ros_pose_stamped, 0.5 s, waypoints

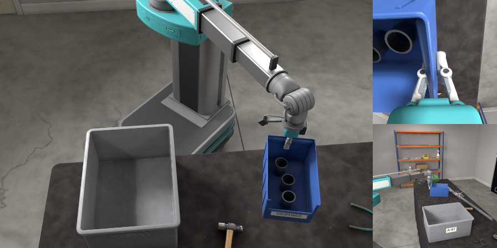R 329 772 217, 0 0 -100, -84 -54 -1, 3. Camera 1157 1052 1237, -50 -43 -75, -65 76 0
pose: {position: {x: 0.3288, y: 0.7719, z: 0.2173}, orientation: {x: -0.878, y: 0.479, z: -0.001, w: 0.003}}
gripper: {position: 0.0028}

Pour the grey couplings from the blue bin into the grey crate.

pose: {position: {x: 0.3284, y: 0.7718, z: 0.2751}, orientation: {x: -0.878, y: 0.479, z: -0.001, w: 0.003}}
gripper: {position: 0.0005}
